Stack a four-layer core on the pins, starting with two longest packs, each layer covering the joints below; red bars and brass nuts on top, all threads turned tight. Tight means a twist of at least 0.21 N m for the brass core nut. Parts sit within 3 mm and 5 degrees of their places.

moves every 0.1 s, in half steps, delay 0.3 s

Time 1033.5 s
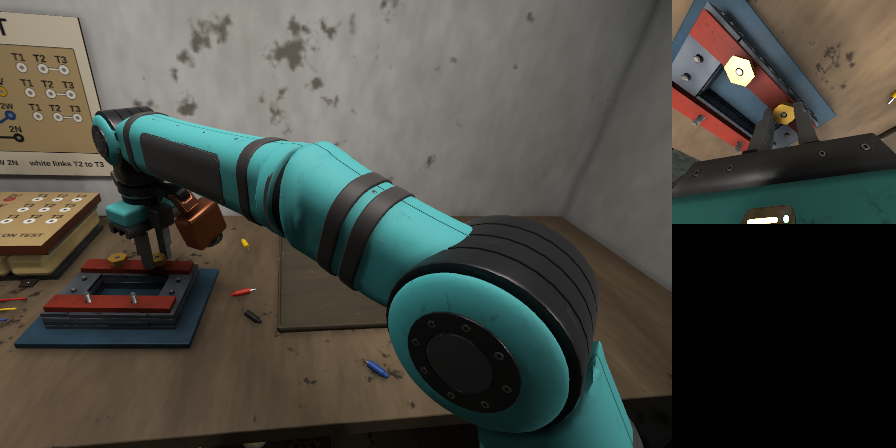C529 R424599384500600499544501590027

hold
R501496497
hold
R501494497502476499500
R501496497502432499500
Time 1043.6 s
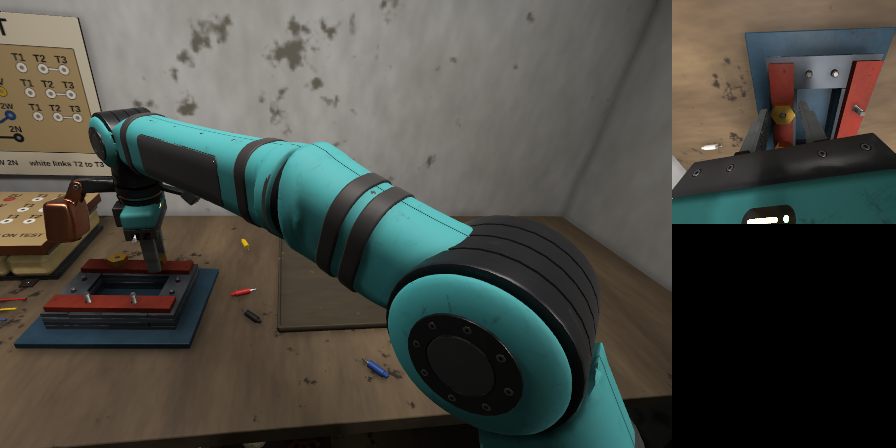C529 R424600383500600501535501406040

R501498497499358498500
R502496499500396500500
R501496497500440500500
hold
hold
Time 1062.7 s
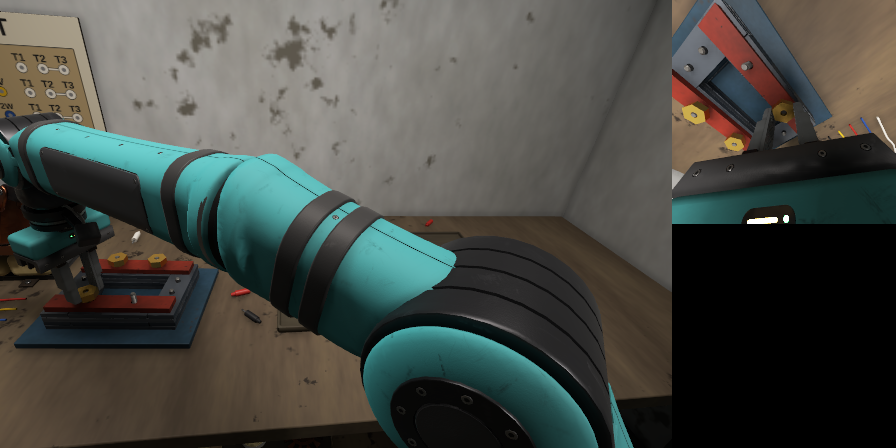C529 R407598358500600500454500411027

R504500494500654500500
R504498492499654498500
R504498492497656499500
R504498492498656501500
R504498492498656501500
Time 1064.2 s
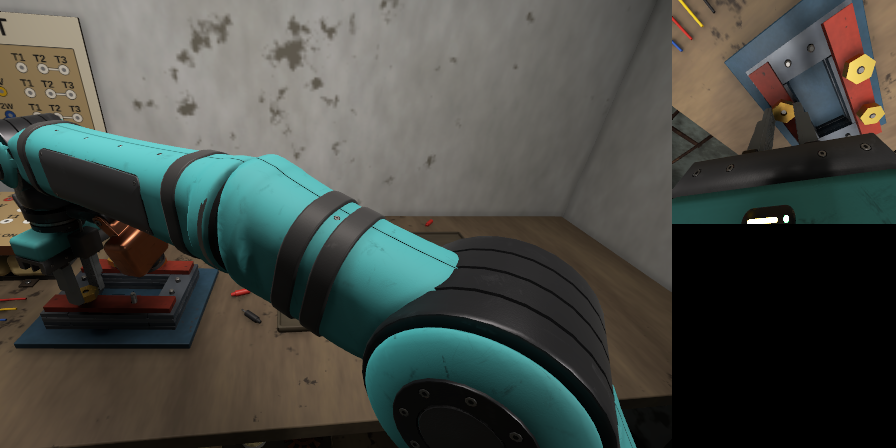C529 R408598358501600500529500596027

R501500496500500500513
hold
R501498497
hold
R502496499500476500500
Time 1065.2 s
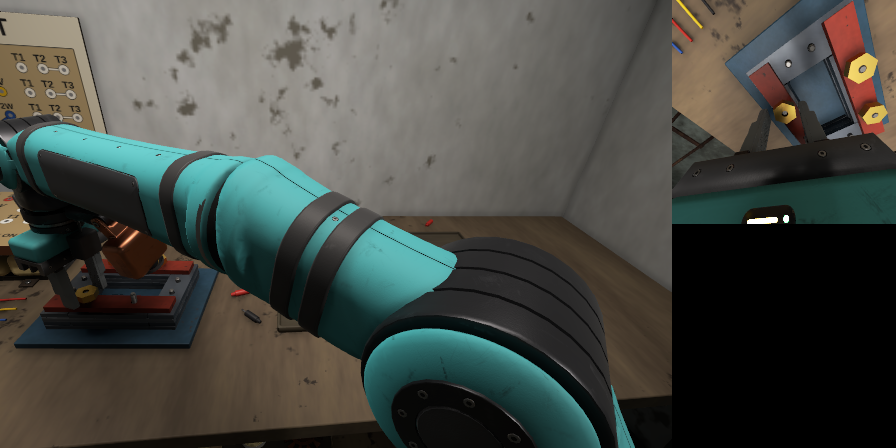C529 R408598357501600500523500597040

R502498499500350500500
R502498499500350500500
R502498499500350500500
R501498497500350500500
R501498497500352500500
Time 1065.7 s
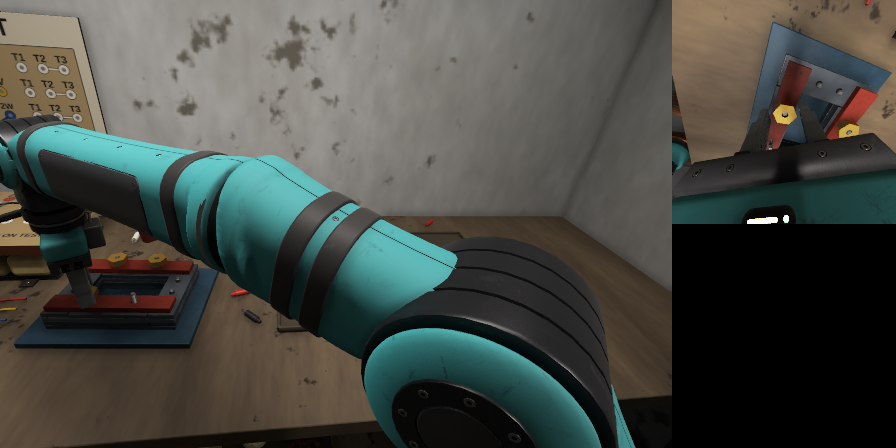C529 R408598357501600500434500575040

R501496497500352500500
R502496499500352500500
R502496499500350500500
R502498499500350500500
R502498499500350500500
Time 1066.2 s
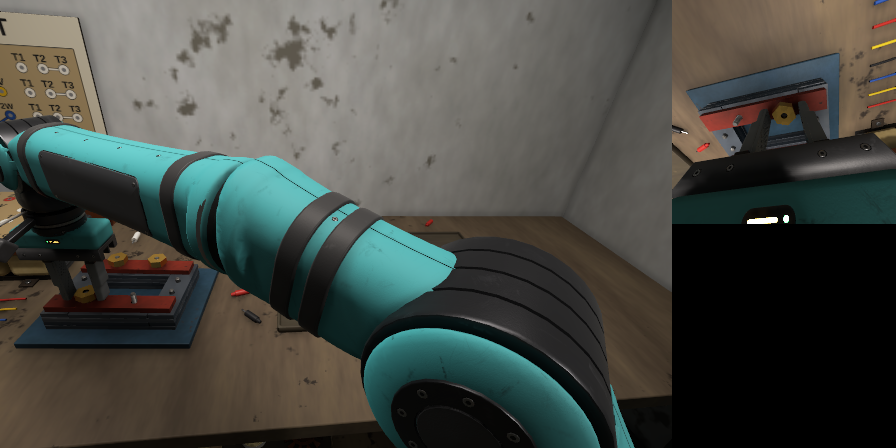C529 R408599357501600500401501485040

R501498497500350500500
R501496497498350501500
R501496497498350501500
R502496499498352501500
R502498499500352500500
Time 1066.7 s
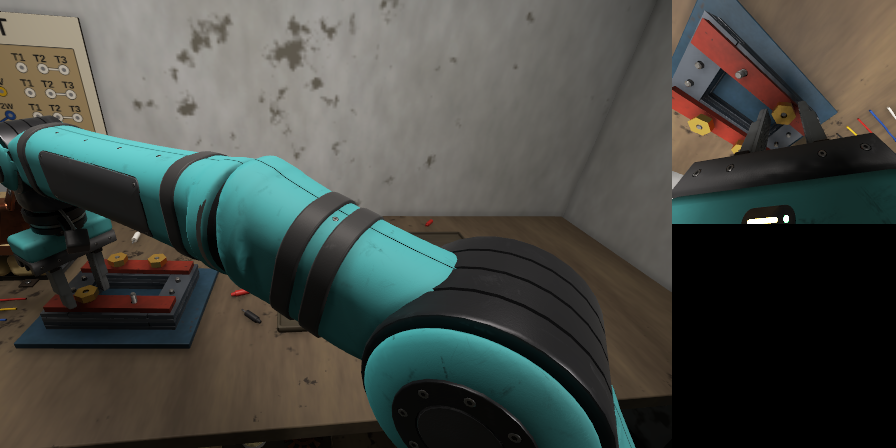C529 R408599358500600500460501408040

R502498499500352500500
R501498497500350500500
R501498497500350500500
R501498497499350498500
R502496499499350498500
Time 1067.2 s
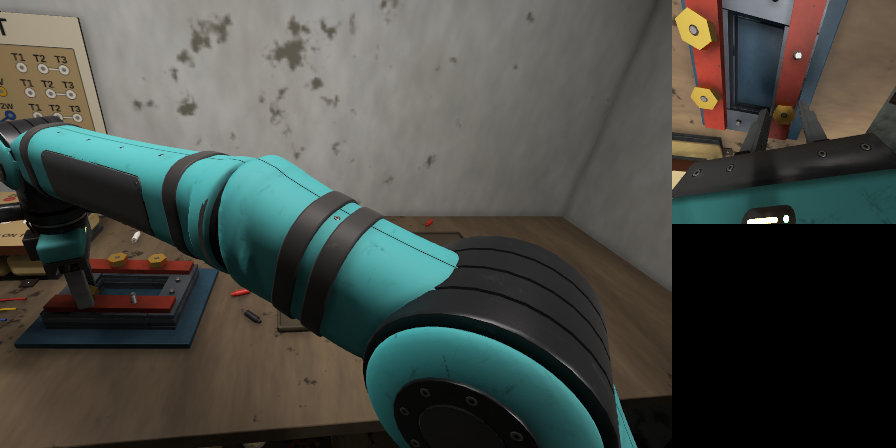C529 R408599358500600500556500417040

R502496499499374498500
R502496499500418500500
R501496497500460500500
hold
hold
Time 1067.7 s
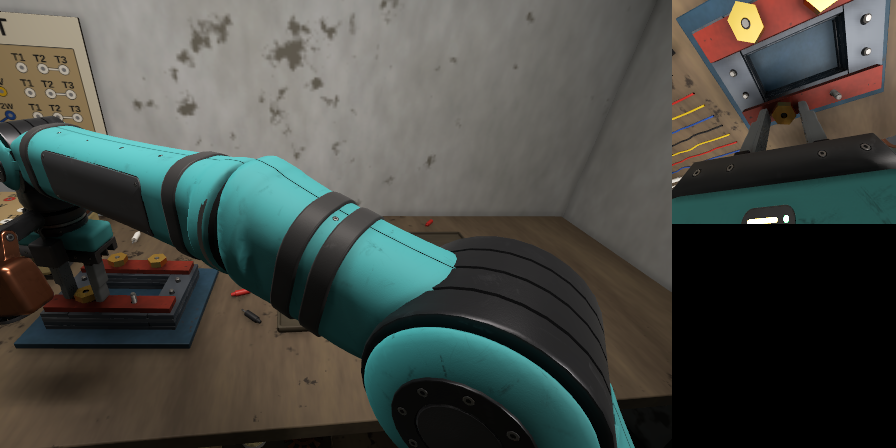C529 R408599358500600499600500502040

hold
R503498497500500500460
hold
hold
hold
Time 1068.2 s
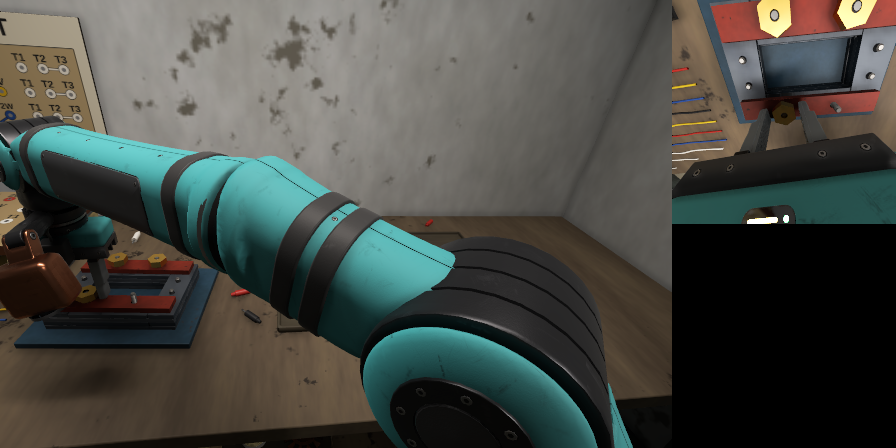C529 R408599358500600499598500520040

R501496497500524500500
R501496497500568500500
R501496497500610500500
R502496499501636502500
R502498499501646502500
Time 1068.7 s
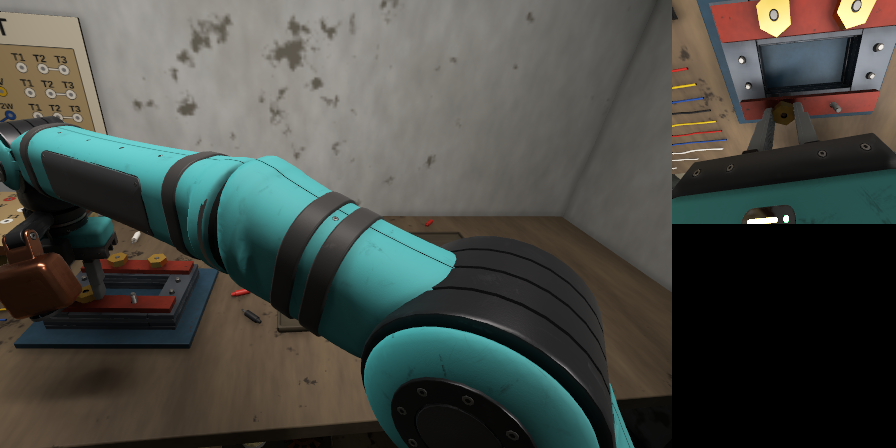C529 R408599358500600499598500518027

R502498499501648502500
R502498499500650500500
R501498497500650500500
R501498497502650499500
R501496497503648501500
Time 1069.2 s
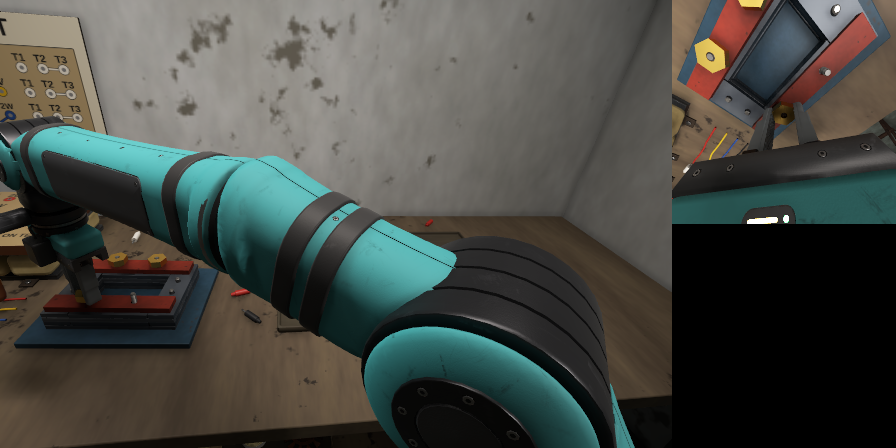C529 R408599358500600499580500440027

R501496497503648501500
R501496497503648501500
R502496499500650500500
R502498499500650500500
R502498499502650499500
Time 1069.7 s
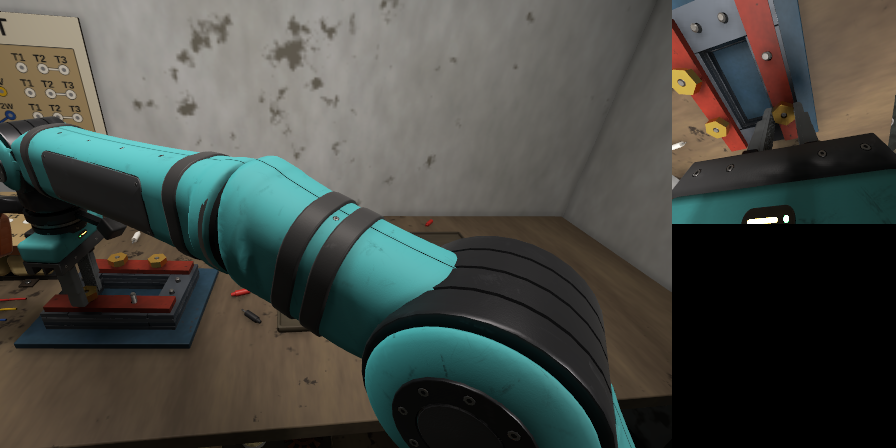C529 R408599358500600500492500400027

R502498499502650499500
R501498497502650499500
R501498497502650499500
R501498497502650499500
R501496497500650500500
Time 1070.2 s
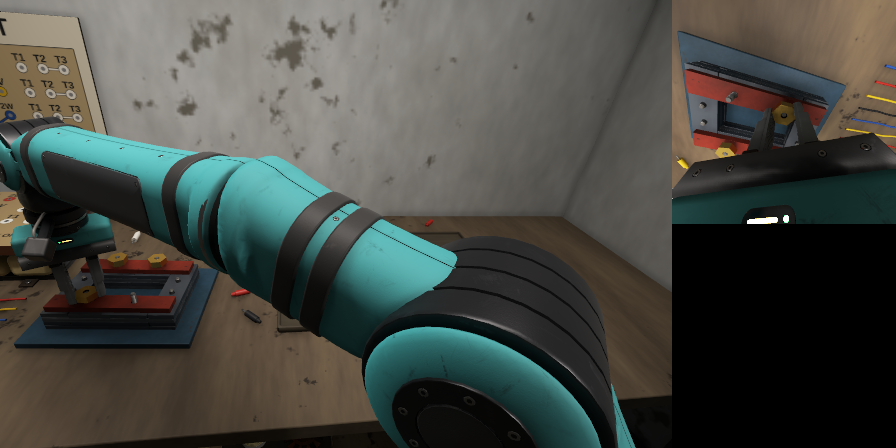C529 R408599358500600500411500454027

R501496497500650500500
R502496499500648500500
R502496499500648500500
R501498497500648500500
R501498497500650500500
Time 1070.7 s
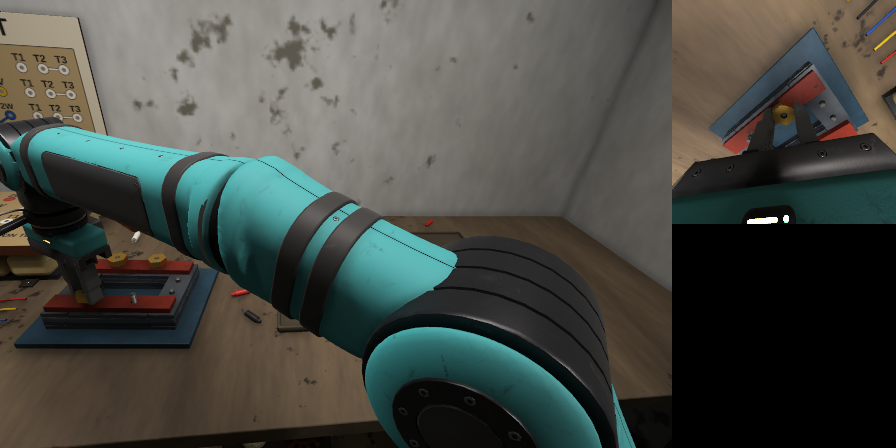C529 R408599358500600500414500551027

R501498497500650500500
R501498497500626500500
R501496497500582500500
R501496497500540500500
hold
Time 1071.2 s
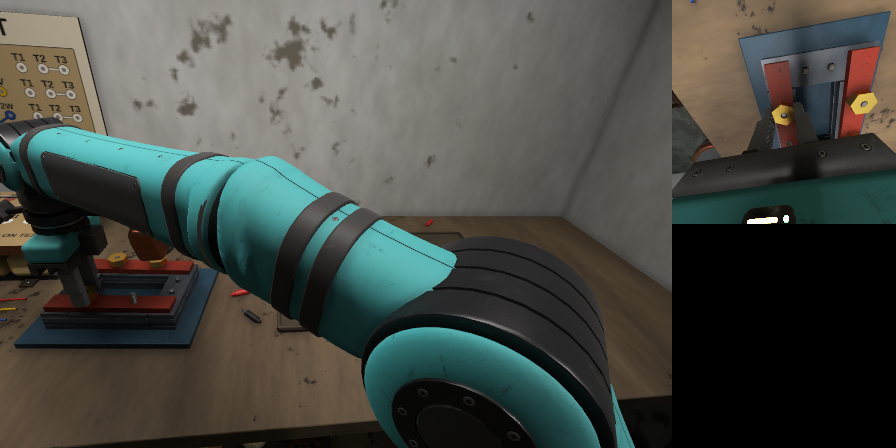C529 R408599358500600500496500600027

hold
hold
R502496499500500500513
hold
hold
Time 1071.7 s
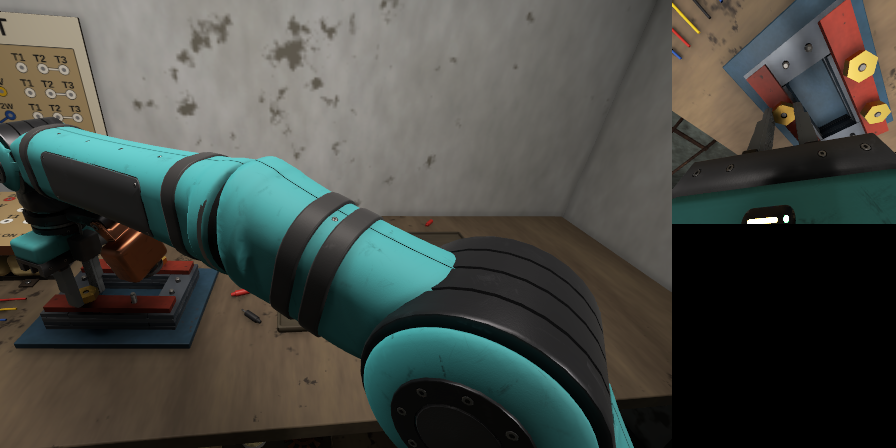C529 R408599358500600500532500595027

hold
R503498497500494500500
R501498497500456500500
R501496497500412500500
R501496497500374500500
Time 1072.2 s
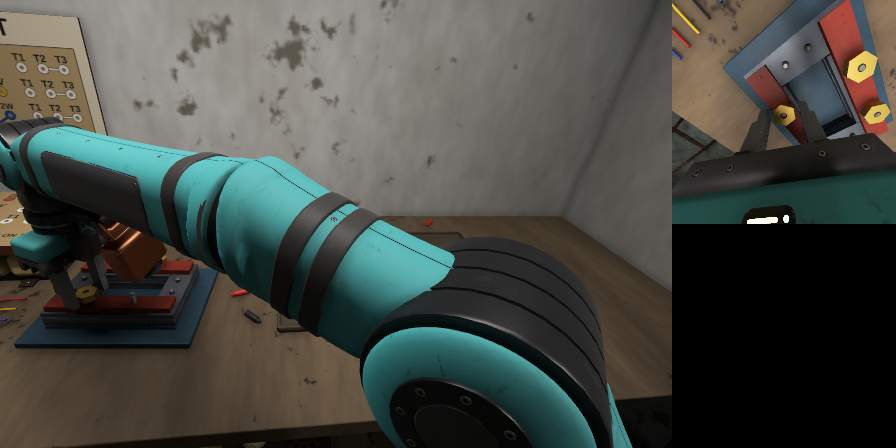C529 R408599358500600500532500595040

R501496497500358500500
R501496497500352500500
R501496497502352499500
R501496497502350499500
R503496497501350502500
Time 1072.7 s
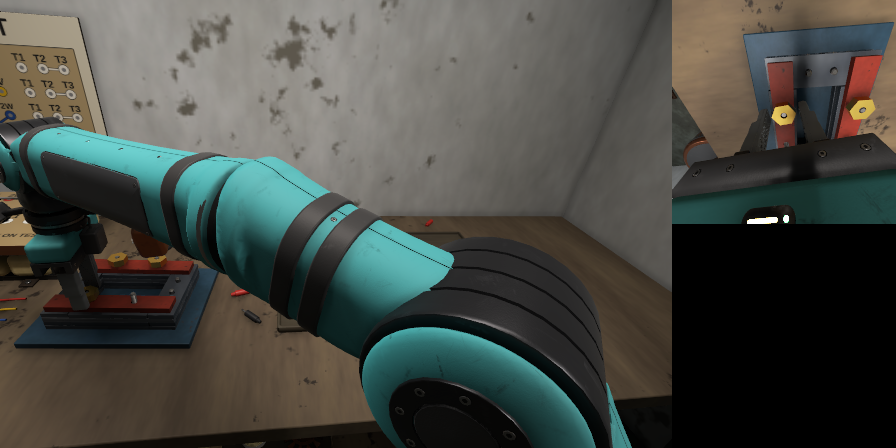C529 R408599358501600499469501595040

R504496499500350500500
R502498499500352500500
R502498499500352500500
R501498497500350500500
R501496497500350500500
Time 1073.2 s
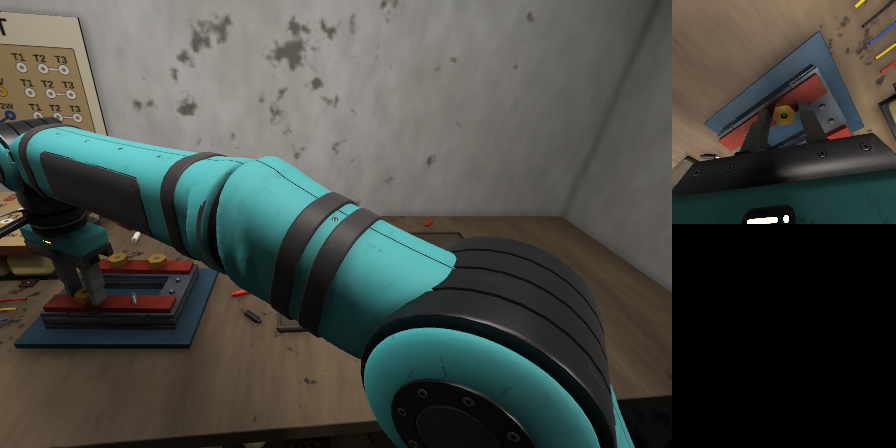C529 R408599358500600500403500524040

R501496497500350500500
R501496497500350500500
R502496499500350500500
R502496499498352501500
R502496499498352501500
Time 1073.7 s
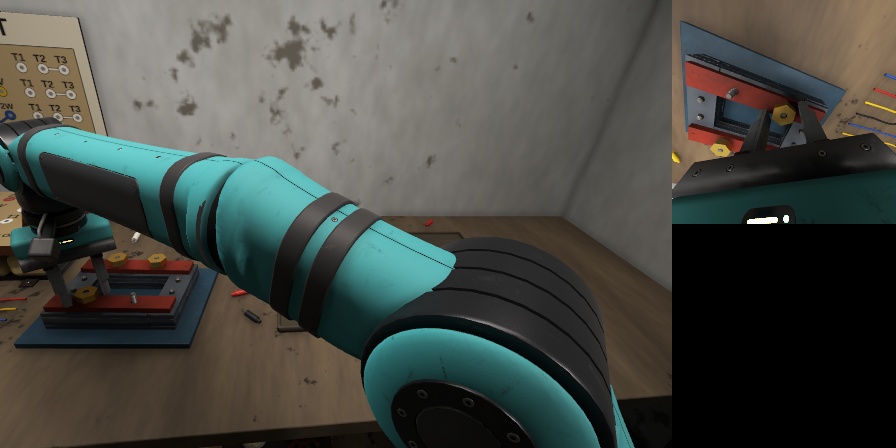C529 R408599358500600500428501431040

R502498499498352501500
R501498497500350500500
R503496497500350500500
R503496497500350500500
R501496497500350500500
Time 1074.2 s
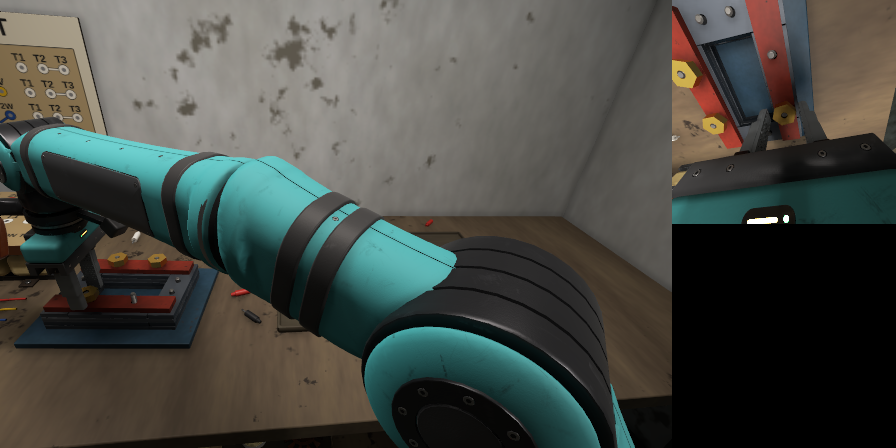C529 R408599358500600500519500402040

R501498497500350500500
R501498497499350498500
R501496497499358498500
R502496499499396498500
R502496499500440500500
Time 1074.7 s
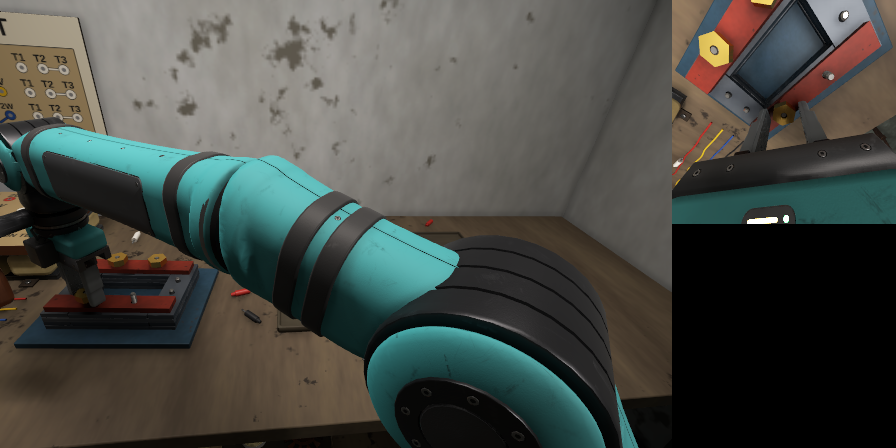C529 R408599358499600500593500464040

hold
hold
hold
R501496497500500500460
hold
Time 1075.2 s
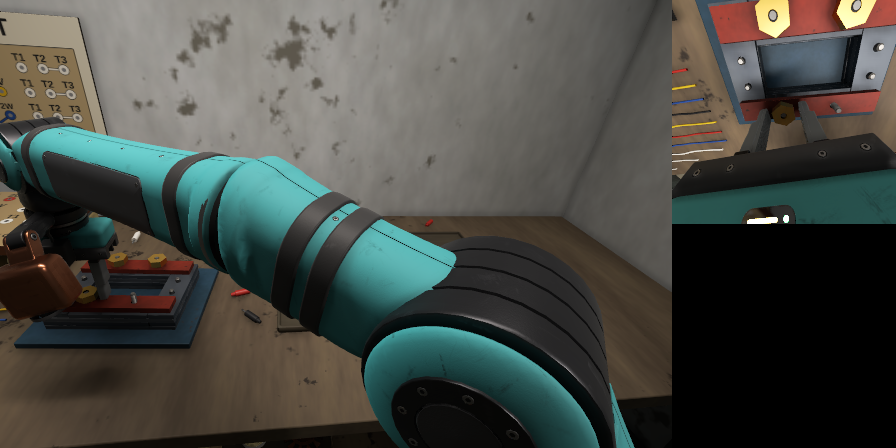C529 R408599358500600499598500520040

hold
hold
R501496497500508500500
R501498497500544500500
R501498497500588500500
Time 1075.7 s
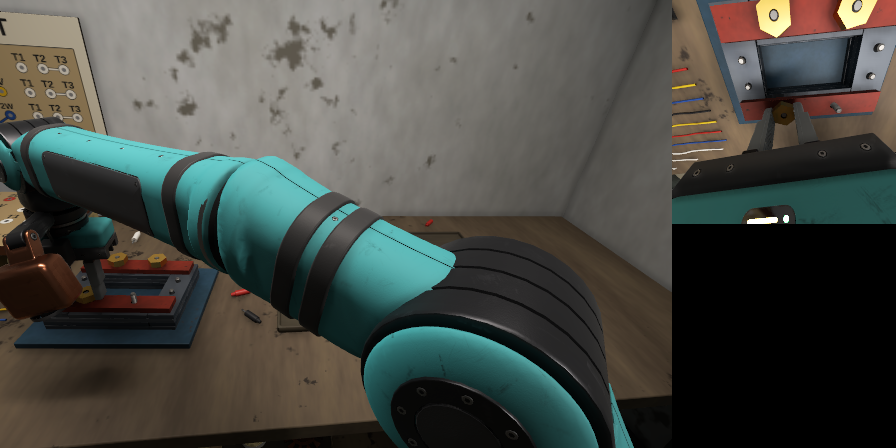C529 R408599358500600499598500520027

R501498497500626500500
R501498497500642500500
R501498497500648500500
R501498497500648500500
R501498497500650500500
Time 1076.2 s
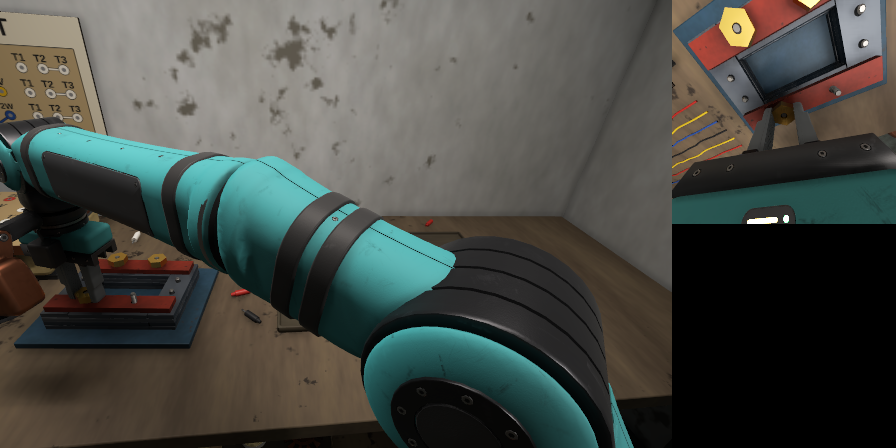C529 R408599358500600499597500475027

R501498497500650500500
R501498497501650502500
R501498497503650501500
R501498497500648500500
R501498497500650500500
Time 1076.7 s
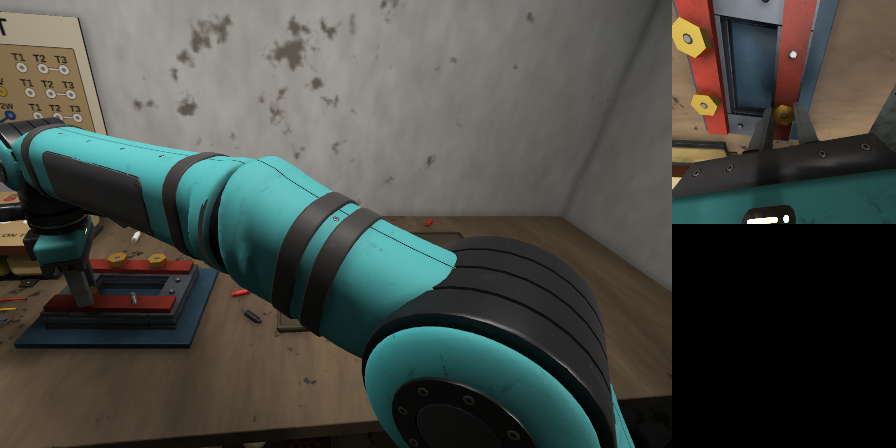C529 R408599358500600499531499405027

R502498499502650499500
R502498499502650499500
R502498499502650499500
R502498499502648499500
R501498497502648499500
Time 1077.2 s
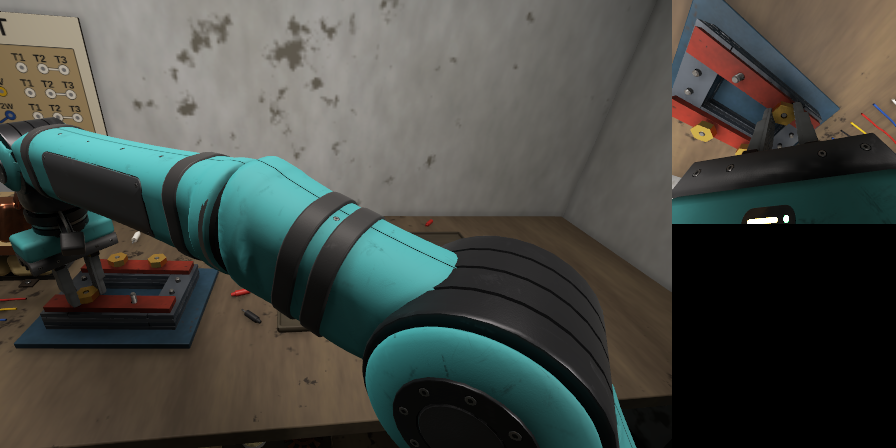C529 R408599358500600500436500423027

R501498497502648499500
R501498497502650499500
R502498499502650499500
R502498499500650500500
R502498499500650500500
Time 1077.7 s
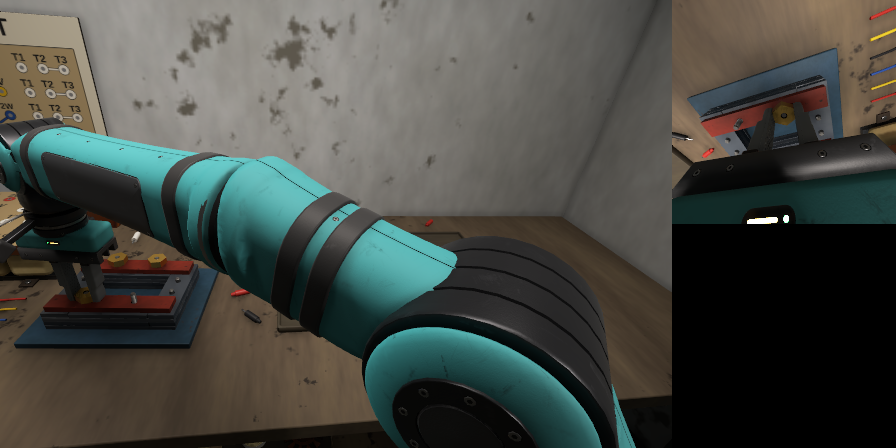C529 R408599358500600500401500512027

R502498499500650500500
R502498499500650500500
R501498497500650500500
R501498497500642500500
R501498497500604500500
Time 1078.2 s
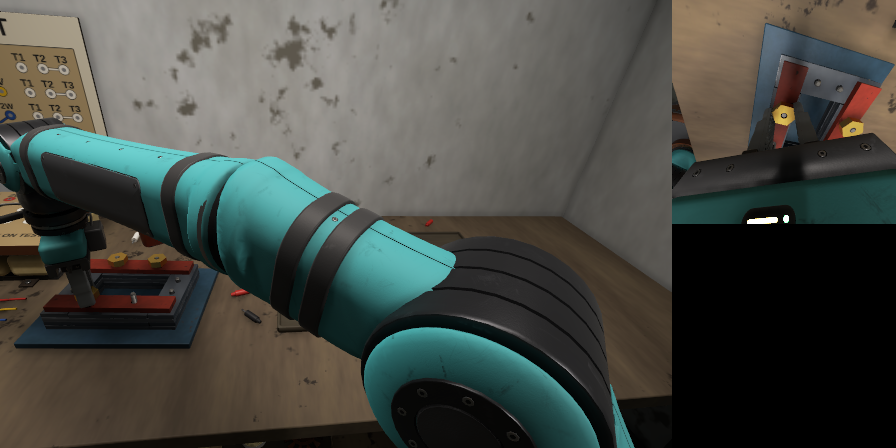C529 R408599358500600500457500590027

R503496497500560500500
hold
hold
hold
hold
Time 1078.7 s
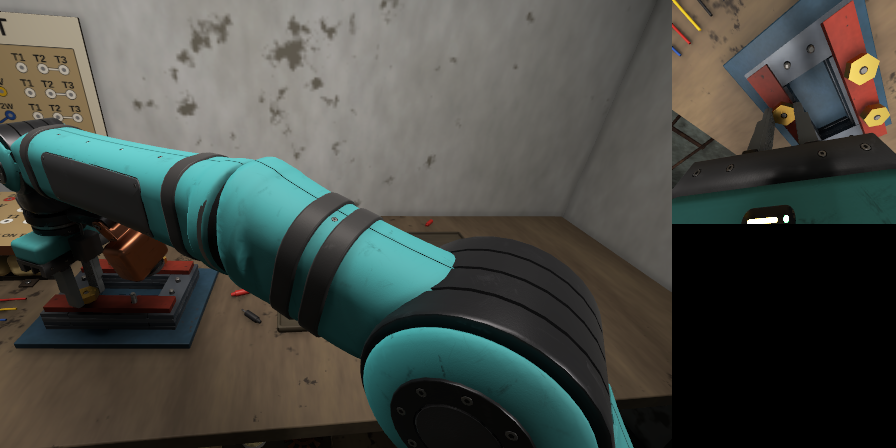C529 R408599358500600500530500595027

R504496499500500500513
hold
hold
R501498497
R499498498502476499500
R501498497502434499500
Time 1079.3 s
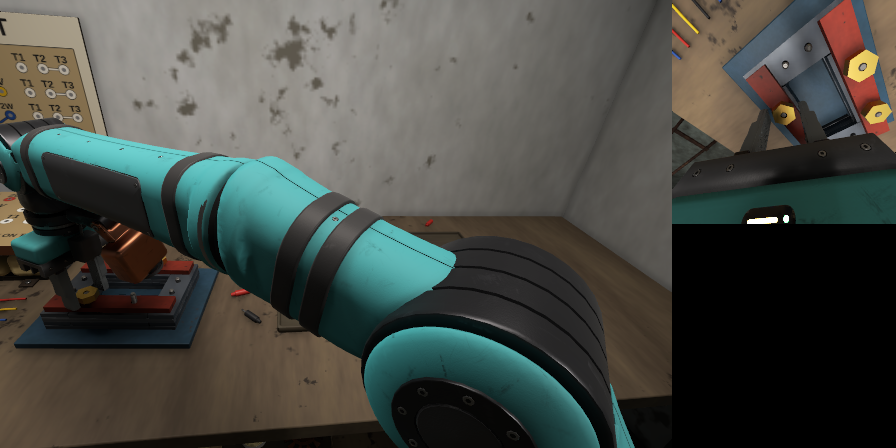C529 R408599358500600500532500595040

R501496497500392500500
R501496497500364500500
R502496499500354500500
R501496497500350500500
R501496497500350500500
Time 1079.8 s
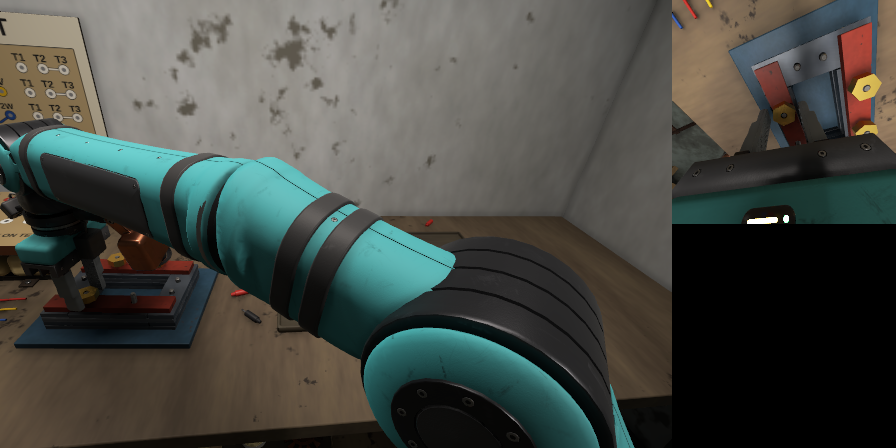C529 R408600358500600500498500600040

R501496497500350500500
R501496497500350500500
R502496499500350500500
R502496499500352500500
R502498499501352502500
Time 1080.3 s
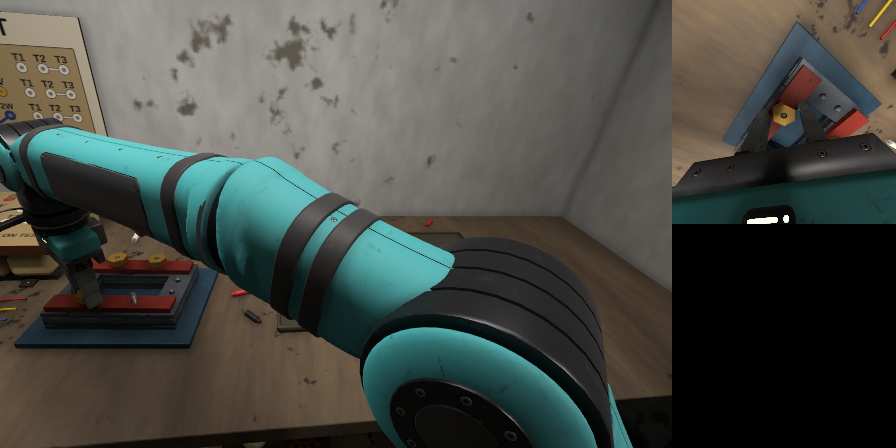C529 R408599358500600500415501552040

R501498497501352502500
R503496497501350502500
R503496497500350500500
R501496497500350500500
R501496497500350500500
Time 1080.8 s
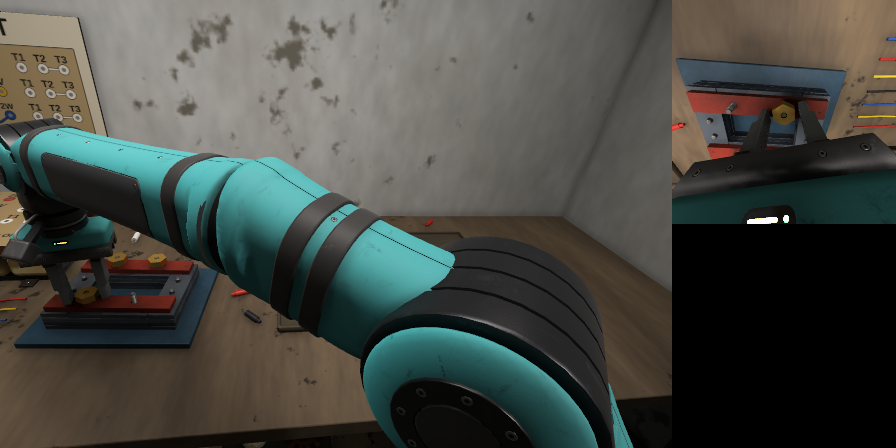C529 R408600358500600500410500456040

R501496497500350500500
R502496499500350500500
R502498499500352500500
R502498499500352500500
R501498497500352500500
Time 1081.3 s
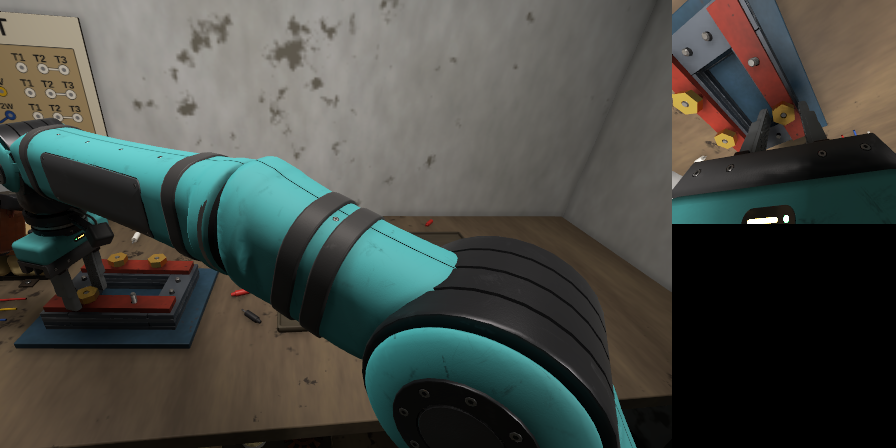C529 R408599358500600500490500401040

R503496497499350498500
R503496497499350498500
R501496497499350498500
R501496497500350500500
R502496499500374500500
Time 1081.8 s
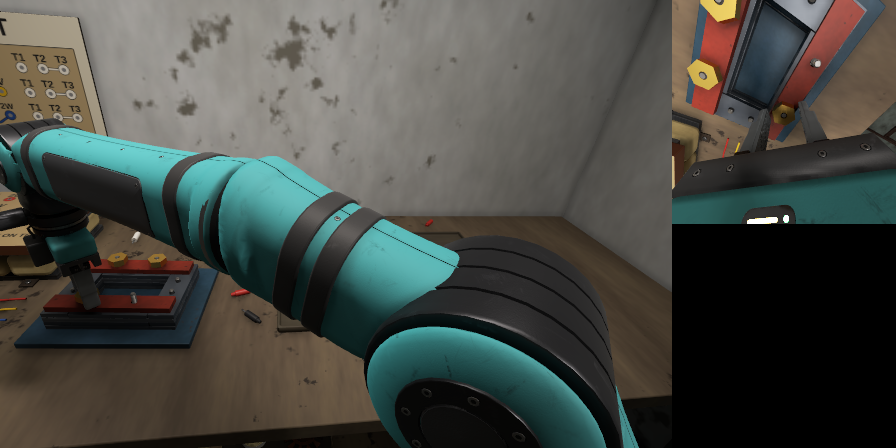C529 R408599358500600500578500438040

R502496499500418500500
hold
R501498497
hold
hold
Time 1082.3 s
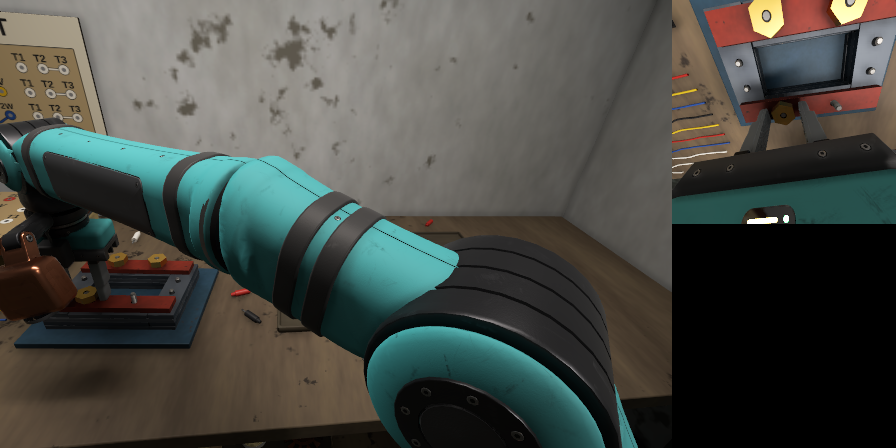C529 R408599358500600500599500517040

R501496497500500500460
hold
hold
hold
R502496499500524500500
R502496499500566500500
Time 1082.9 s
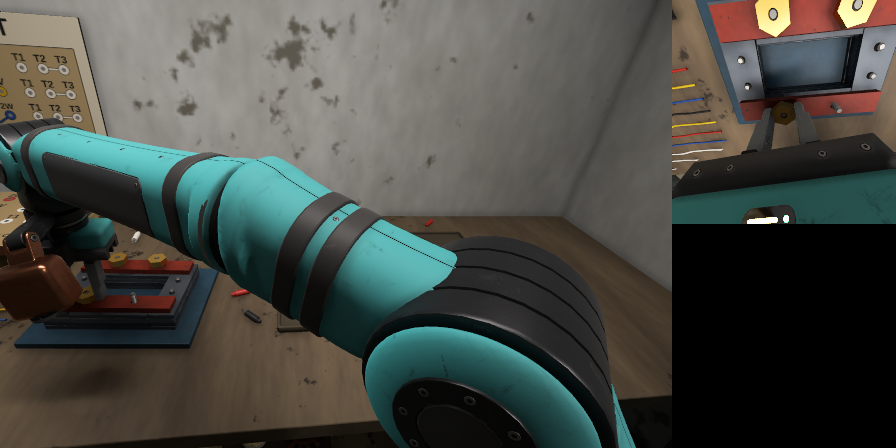C529 R408599358500600499598500519027

R502496499500608500500
R502496499500636500500
R501496497500646500500
R501496497500648500500
R501496497500650500500
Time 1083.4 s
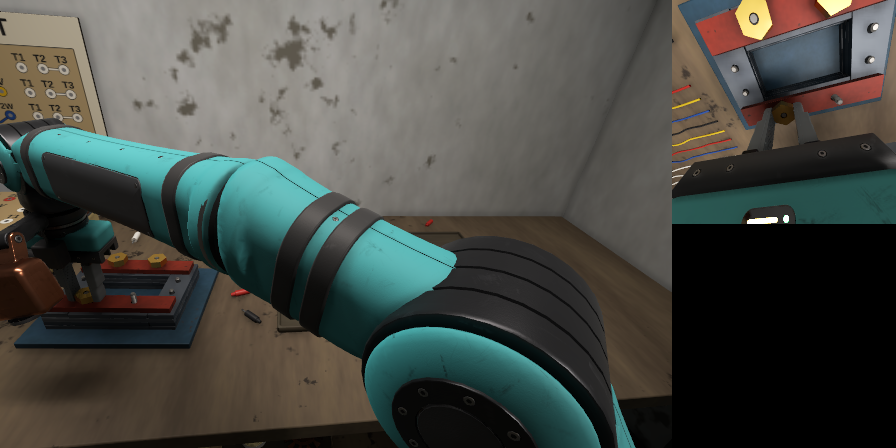C529 R408599358500600499600500494027

R502496499500650500500
R502496499500650500500
R502496499501650502500
R502496499501648502500
R502496499501650502500
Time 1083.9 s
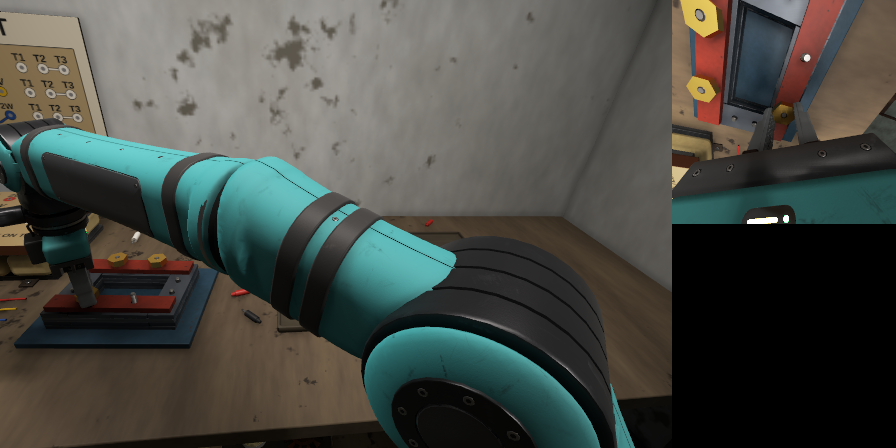C529 R408600358500600500550500413027

R501496497501650502500
R501496497500650500500
R501496497502648499500
R501496497502648499500
R501496497502650499500
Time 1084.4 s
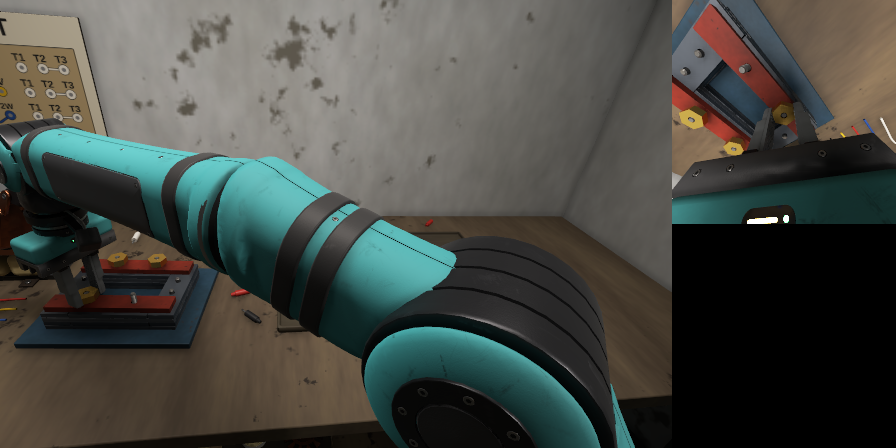C529 R408600358500600500453500412027

R501496497502650499500
R502496499502650499500
R502496499502650499500
R502496499502650499500
R501496497502650499500
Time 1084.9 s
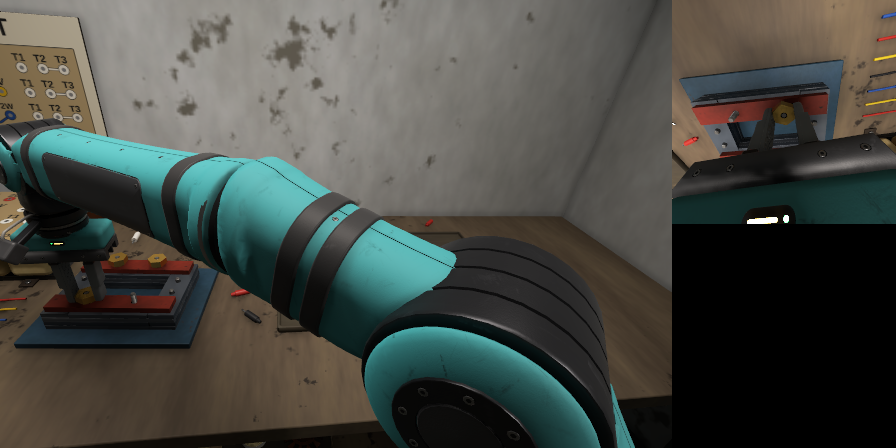C529 R408600358500600500400500492027

R501496497502648499500
R501496497500648500500
R501496497500648500500
R501496497500650500500
R501496497500626500500
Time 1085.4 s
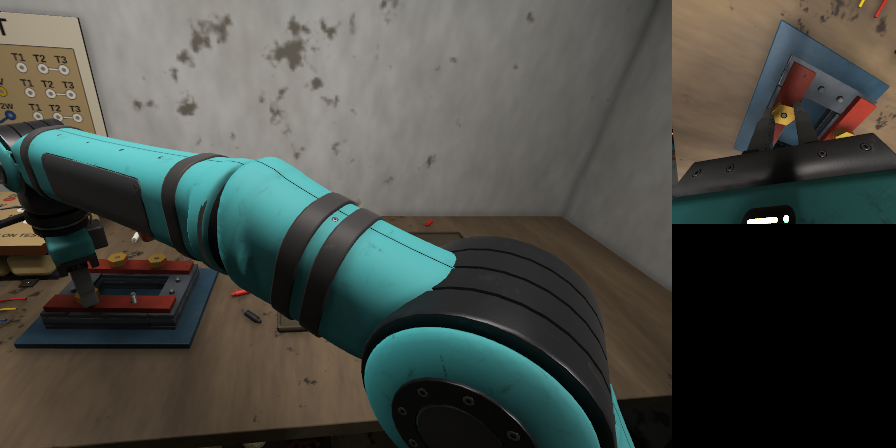C529 R408600358500600500440500580027

R501496497500584500500
hold
hold
hold
hold
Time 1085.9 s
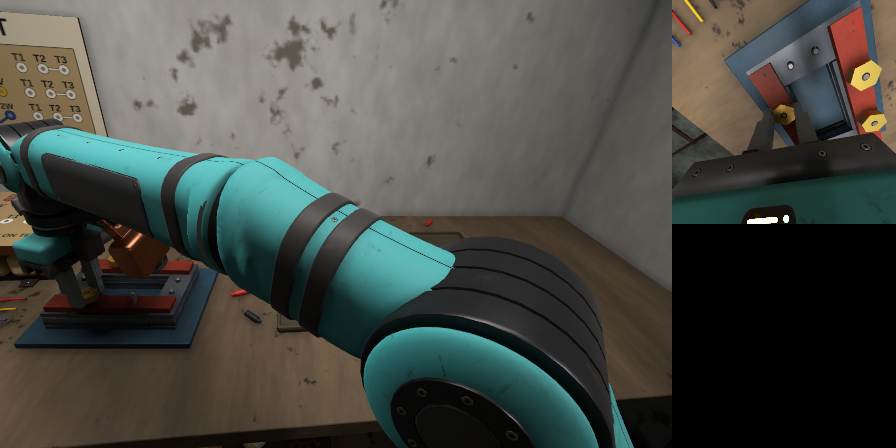C529 R408600358500600500526500596027

R501496497500500500513
hold
hold
hold
R502498499500492500500
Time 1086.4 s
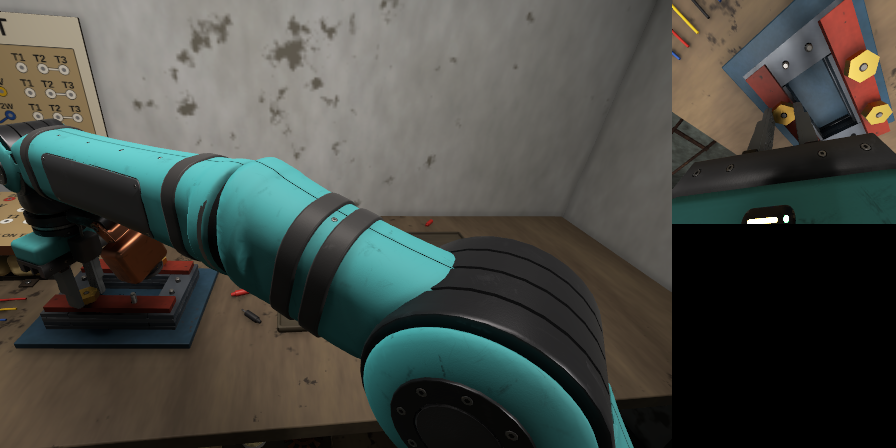C529 R408600358500600499532500595035

R502498499500456500500
R502498499500412500500
R502496499500376500500
R501496497500358500500
R501496497502352499500
R501496497503350501500
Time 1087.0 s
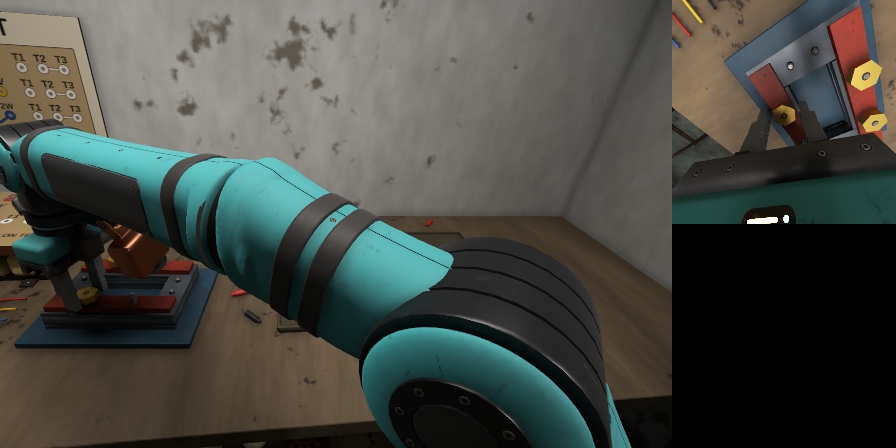C529 R408600358501600499516501599040

R503496497501350502500
R504496499500350500500
R504496499500350500500
R501498497500350500500
R501496497500350500500
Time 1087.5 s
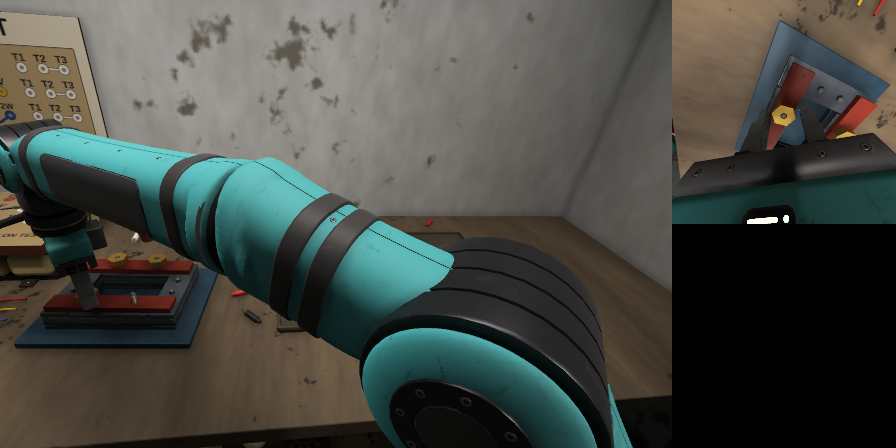C529 R408600358500600500427500568040

R501496497500352500500
R501496497500352500500
R501496497500352500500
R502496499500350500500
R502496499500350500500
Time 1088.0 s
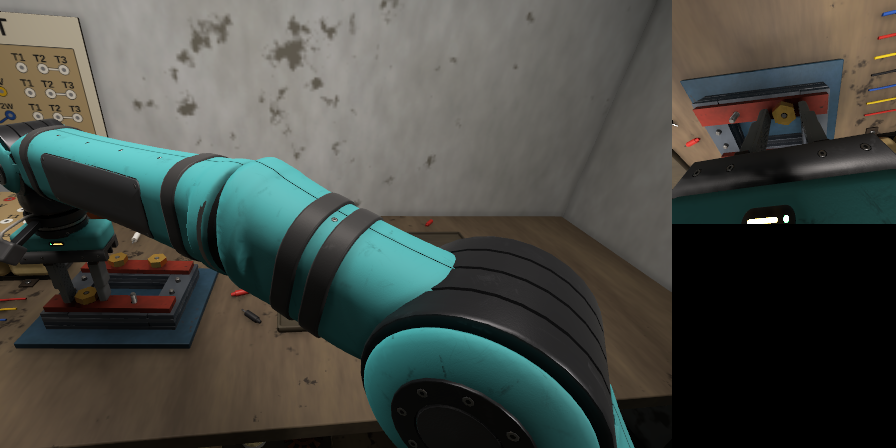C529 R408600358500600500403500474040

R502498499500350500500
R501498497500350500500
R501498497498350501500
R501496497498350501500
R502496499500352500500
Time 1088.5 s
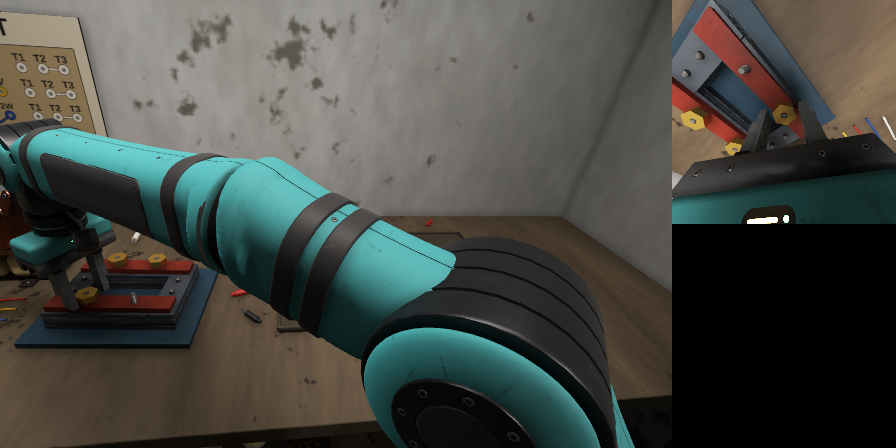C529 R408600358500600500470500405040

R502496499500352500500
R503496497500352500500
R503496497499350498500
R501496497499350498500
R501496497499358498500
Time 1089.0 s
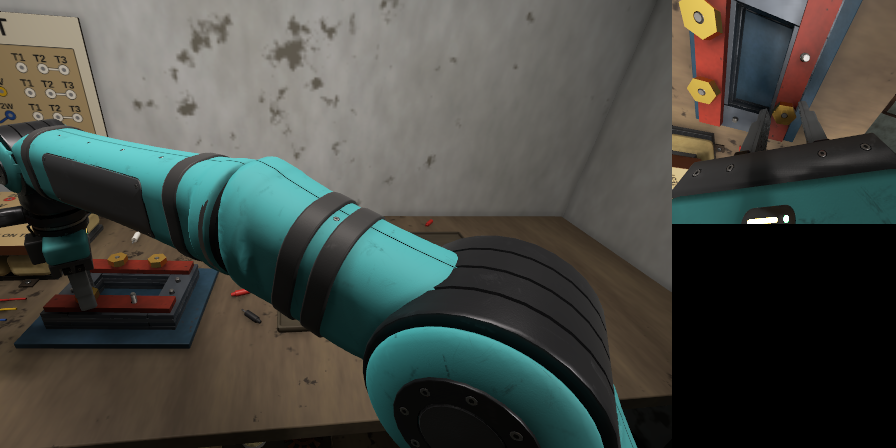C529 R408600358500600500564500423040

R501498497500396500500
R501498497500440500500
hold
hold
hold
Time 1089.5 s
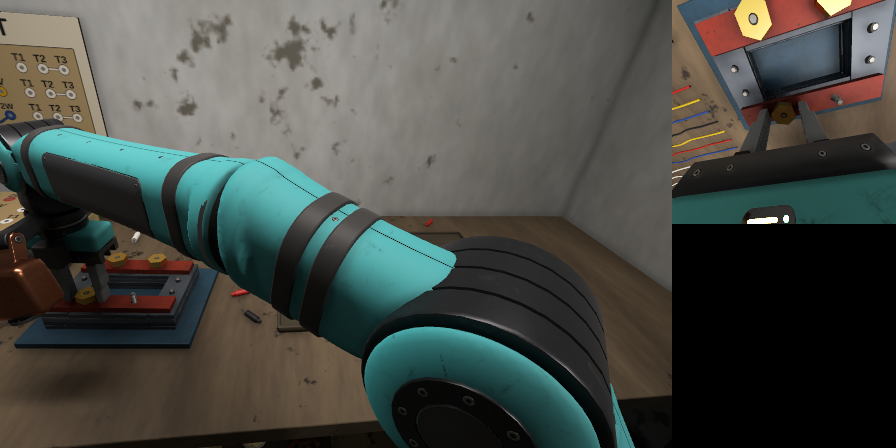C529 R408600358500600499600500509040

R502496499500500500460
hold
hold
hold
R501496497500508500500
